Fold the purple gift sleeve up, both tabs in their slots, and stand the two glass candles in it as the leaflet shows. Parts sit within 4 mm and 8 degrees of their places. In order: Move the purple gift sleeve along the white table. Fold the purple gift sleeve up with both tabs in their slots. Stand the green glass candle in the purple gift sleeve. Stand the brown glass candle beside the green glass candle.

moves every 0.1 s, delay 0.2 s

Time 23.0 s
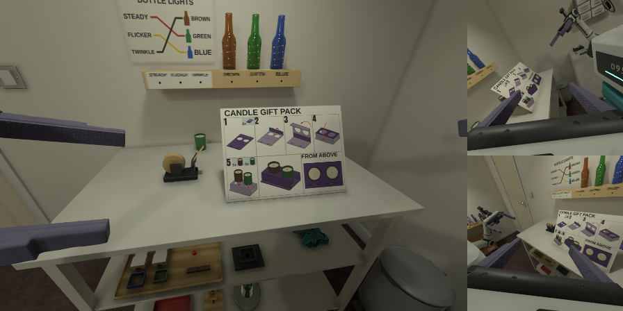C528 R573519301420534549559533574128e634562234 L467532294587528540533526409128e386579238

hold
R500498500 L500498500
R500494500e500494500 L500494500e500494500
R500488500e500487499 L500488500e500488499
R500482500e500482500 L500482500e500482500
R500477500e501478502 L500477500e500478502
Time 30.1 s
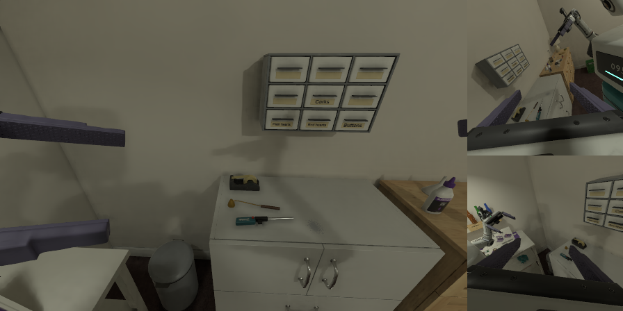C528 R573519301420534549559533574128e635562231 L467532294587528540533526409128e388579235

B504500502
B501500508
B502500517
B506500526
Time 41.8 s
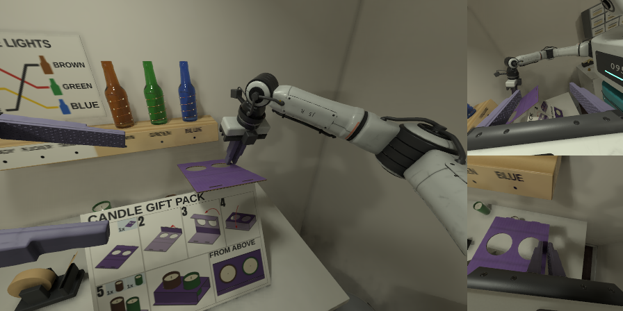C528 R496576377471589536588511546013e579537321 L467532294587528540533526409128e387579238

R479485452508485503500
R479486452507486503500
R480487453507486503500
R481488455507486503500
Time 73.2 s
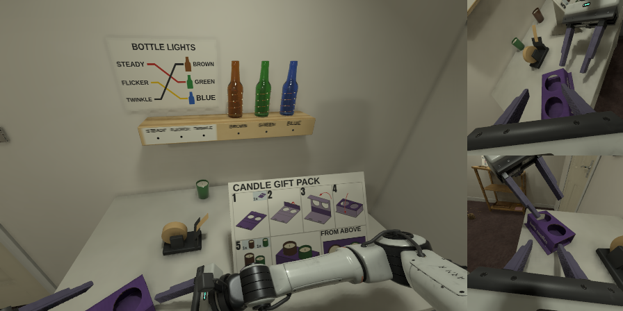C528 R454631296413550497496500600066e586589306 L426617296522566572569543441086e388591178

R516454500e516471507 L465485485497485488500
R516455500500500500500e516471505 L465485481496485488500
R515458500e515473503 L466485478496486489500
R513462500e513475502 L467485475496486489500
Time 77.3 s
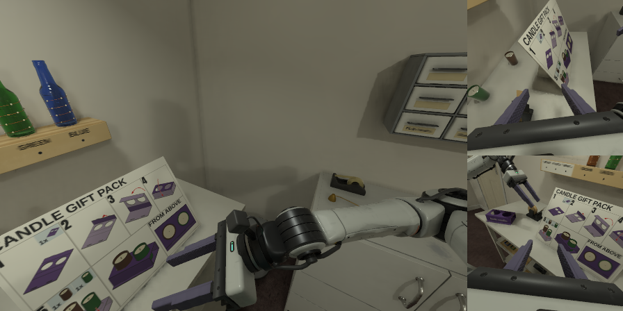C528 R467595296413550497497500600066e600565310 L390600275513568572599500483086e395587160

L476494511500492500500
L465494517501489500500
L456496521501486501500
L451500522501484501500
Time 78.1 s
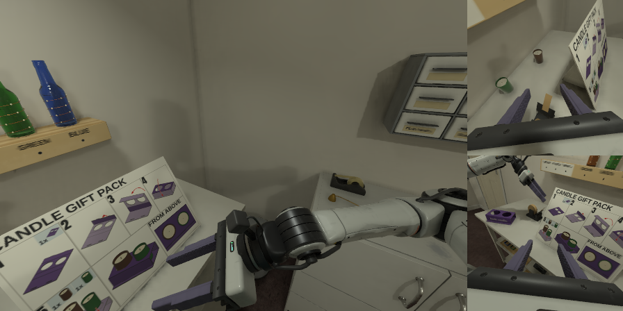C528 R467595296413550497497500600066e600565310 L365599287492568573599500511079e385579168

L451516522501484501500
L451519520502483501500
L453521519502483501500
L457524518502484501500
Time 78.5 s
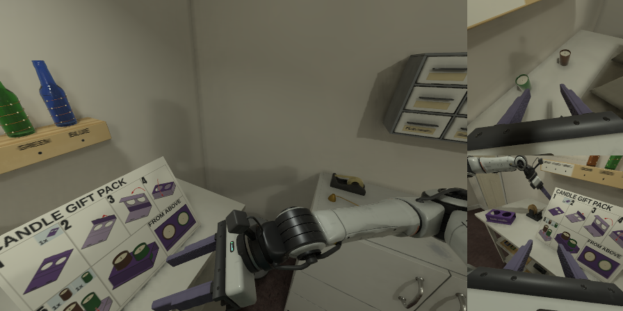C528 R467595296413550497497500600066e600565310 L343605296474567570594500535079e378572177

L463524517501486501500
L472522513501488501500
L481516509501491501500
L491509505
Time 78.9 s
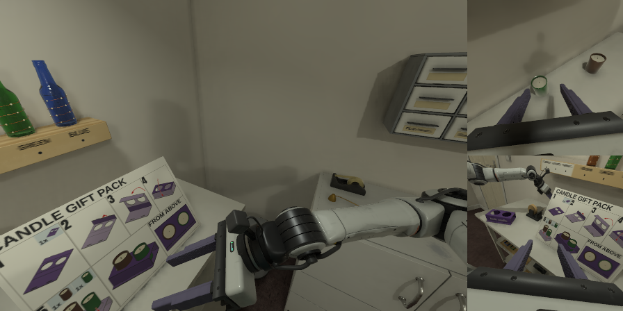C528 R467595296413550497497500600066e600565310 L324615304458565563583500556079e378581191

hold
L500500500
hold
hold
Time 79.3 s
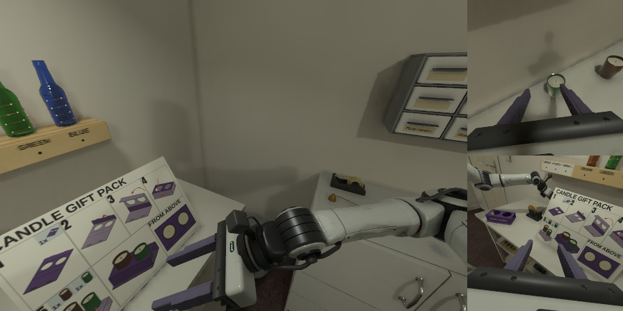C528 R467595296413550497497500600066e600565310 L318619306452564560578500562079e380585197

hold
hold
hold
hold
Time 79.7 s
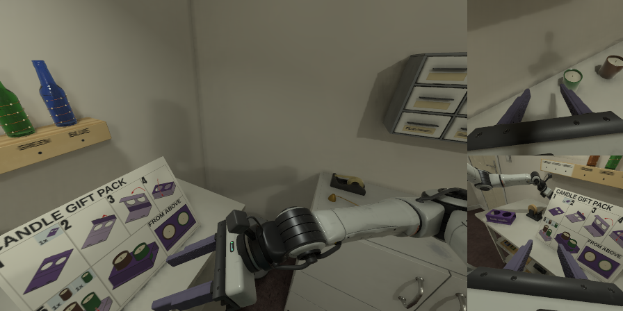C528 R467595296413550497497500600066e600565310 L318619306452564560578500562079e380585197

L505494506499501499507
L511489512499502499500
L517488520498504498500
L521491525497506498500
L522497527497507498500
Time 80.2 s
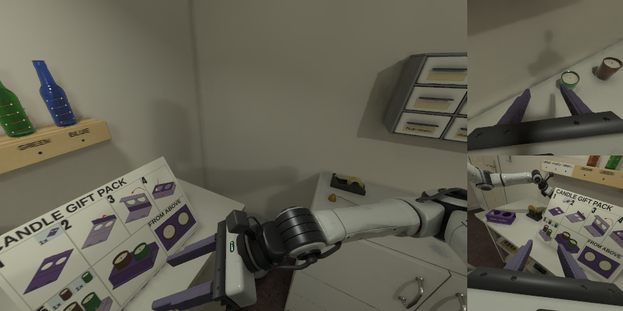C528 R467595296413550497497500600066e600565310 L321617309453565560579500561079e380585199

L522506525497506498500
L517510519498504499500
L511510513499503499500
L505506506
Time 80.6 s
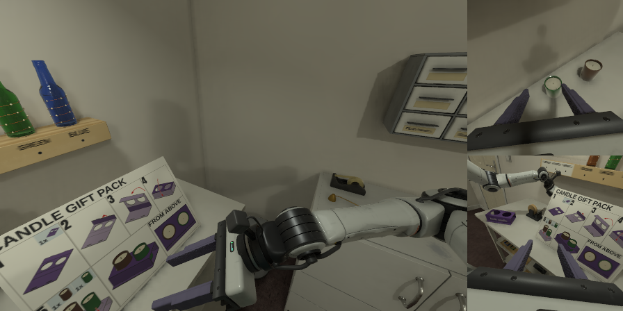C528 R467595296413550497497500600066e600565310 L330616320461569561584500554086e380585209

L502501502
hold
hold
L497507506
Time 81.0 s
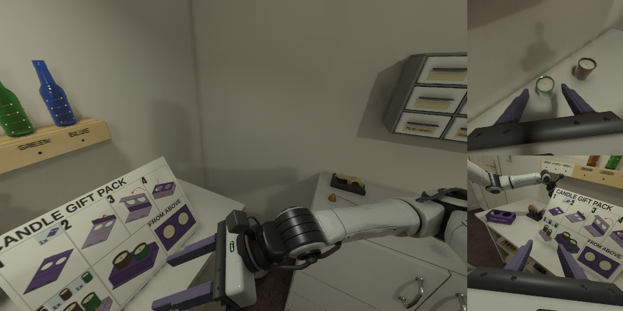C528 R467595296413550497497500600066e600565310 L333619323463570561586500551086e381586212

L493514512
L492518516
L492518517
L492516515
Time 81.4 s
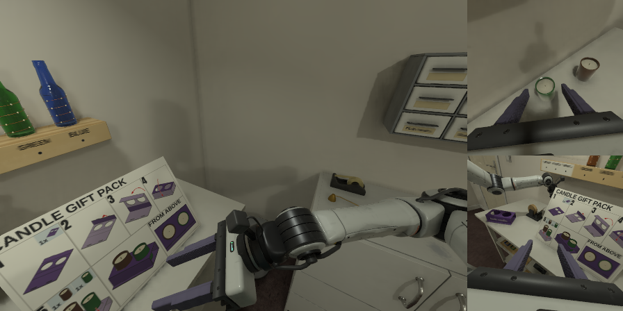C528 R467595296413550497497500600066e600565310 L331623327464570561586500551086e382587215

L493512512
L497507507
hold
hold
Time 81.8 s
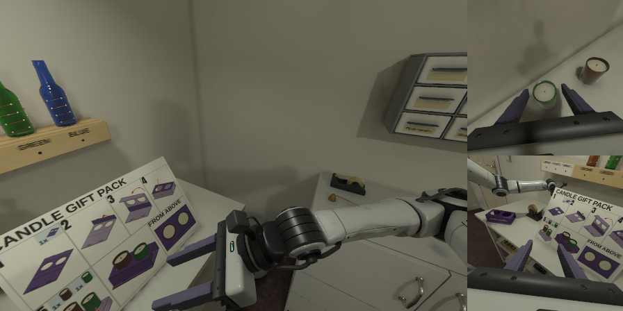C528 R467595296413550497497500600066e600565310 L328629333464570561586500551086e385587223

L499500500500500500460
L499500500500500500460
L500500500500500500460
L500500499500500500460
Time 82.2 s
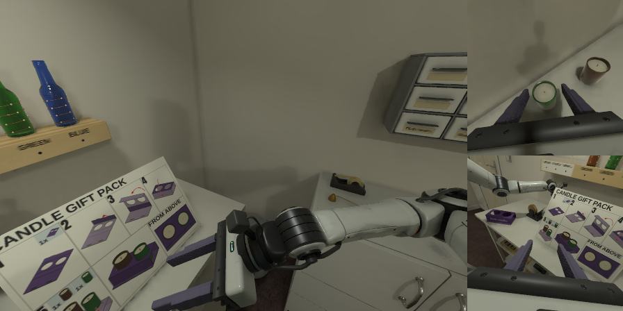C528 R467595296413550497497500600066e600565310 L328629333464570561586500551086e385588224

L500500500500500500460
L500500500500500500490
L500500500500500500490
L500500500500500500490
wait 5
L503490495500501500500
L506478488500502500500
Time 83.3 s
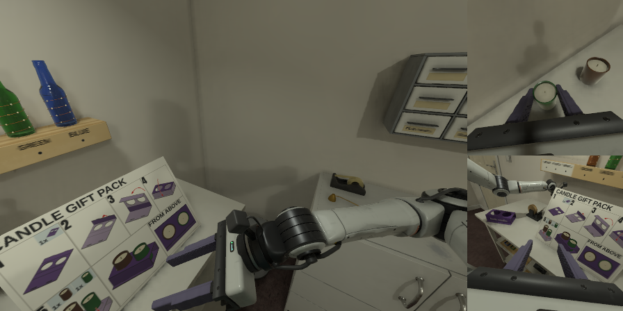C528 R467595296413550497497500600066e600565310 L328629333464570561586500551058e385587224

L508467479500502501500
L509463471500503500500
L508464463500504500500
L506469456500504500500e488486454
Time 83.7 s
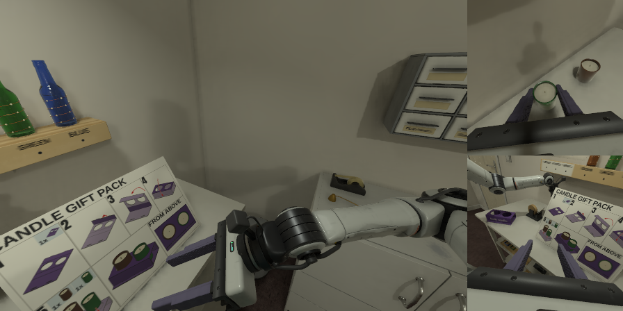C528 R467595296413550497497500600066e600565310 L331619326465570562587501549058e382586217

L505472453500503500500
L503474453500503499500
L503476456500503499500
L504477461500503500500e500479459
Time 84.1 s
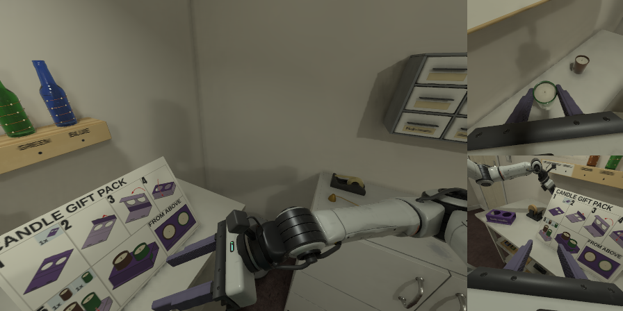C528 R467595296413550497496500600066e600565310 L334606307468570564589500545058e377580197

L505478462500503500500e507497469
L504478460500503500500e513515476
L503478458500503500500e516522480
L505479454500503500500
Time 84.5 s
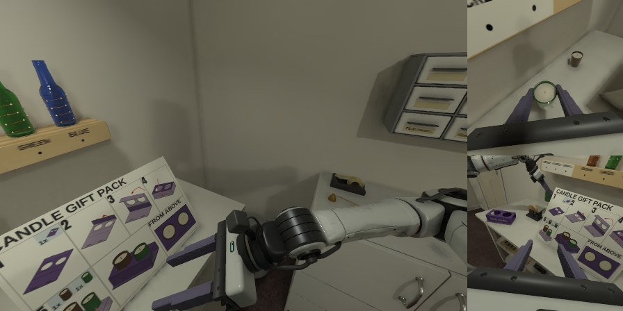C528 R467595296413550497496500600066e600565310 L336597290471570565591500540058e377572179

L508480450499504500500
L512485449499504500500
L516490450500504500500
L521497451500504500500
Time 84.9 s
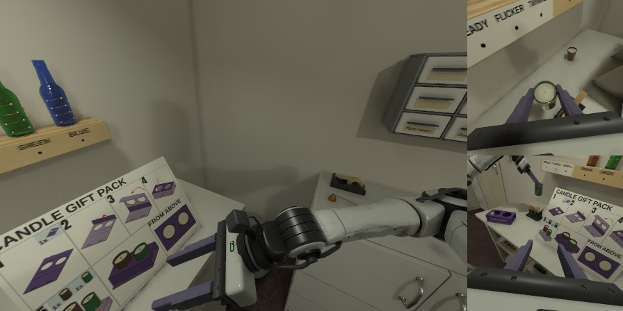C528 R467595296413550497496500600066e600564310 L339588269475570567594500535058e385582171

L526503452499505500500
L530511456499505500500
L533517460500505500500
L535523465500504500500
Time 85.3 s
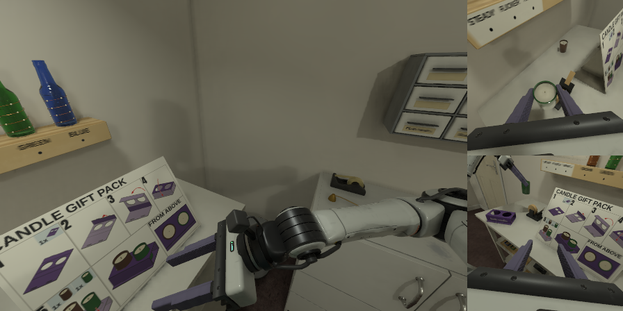C528 R467595296413550497496500600066e600564310 L349588248479570568596500529058e397593164

L536527469500504499500e550518482
L537530473500504499500e554514483
L536531476500504499500e555514490
L534531481499504500500e554513497
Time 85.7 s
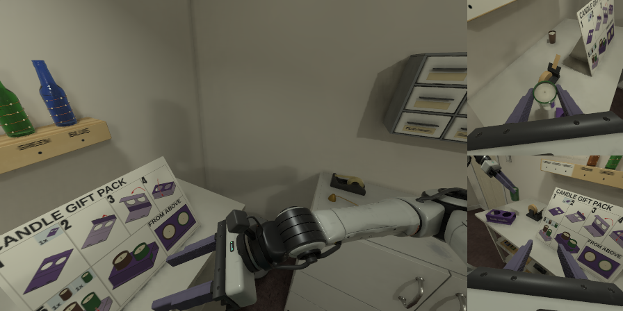C528 R467595296413550497497500600066e600565310 L364598234483570570597500523058e417603158

L531529485499504500500e549507497
L524523489e540500494
L517515492500502499500e528498495
L509507496e513499498
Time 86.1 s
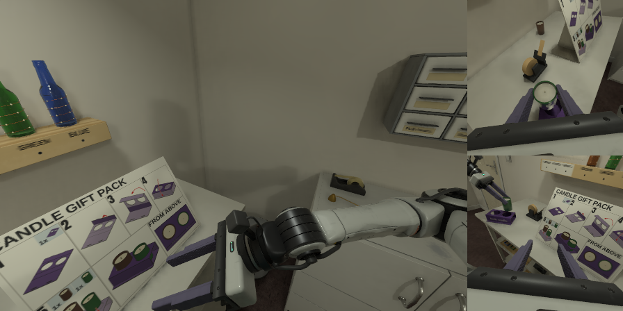C528 R467595296413550497497500600066e600565310 L379611227487570570598501518058e441609156

L502502499
hold
hold
L500505500
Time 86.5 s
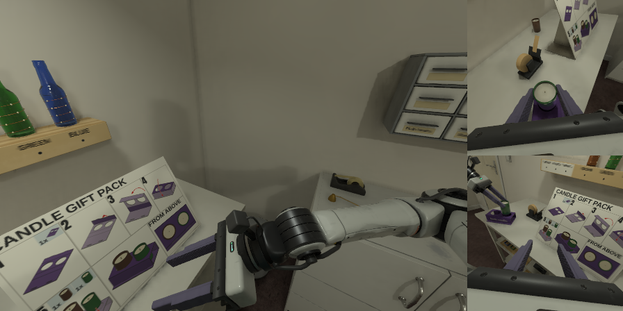C528 R467595296413550497497500600066e600565310 L382614225488570570599500517058e449608154

L500511501
L500514501
L500514500
L500516499
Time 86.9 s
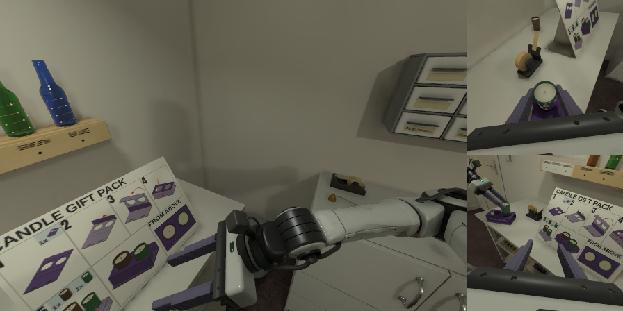C528 R467595296413550497497500600066e600565310 L382618225488570570599500517058e450609155

L501519500
L501519500
L501515500
L500508499
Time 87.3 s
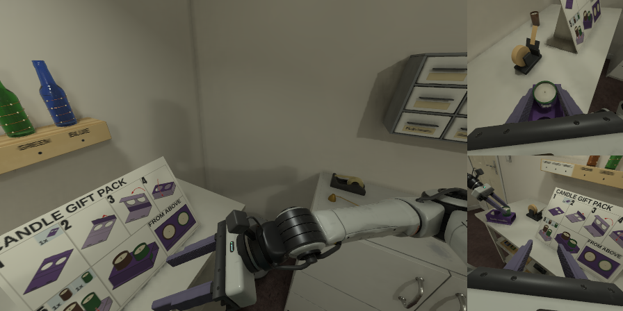C528 R467595296413550497497500600066e600565310 L382626225488570570599500517058e454610157

hold
hold
L500501500500500500511
hold
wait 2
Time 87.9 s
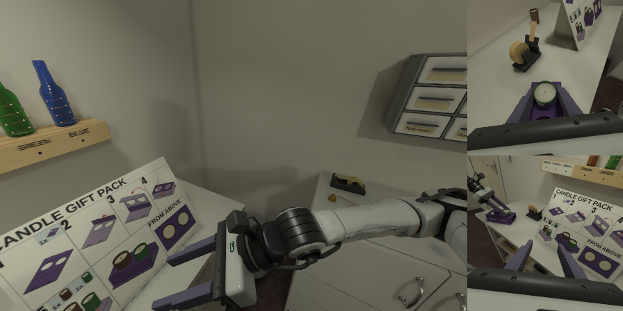C528 R467595296413550497497500600066e600565310 L382629225488570570599500517058e456610158

hold
L501500500
L501494499
L501483497
L499473497500500500517
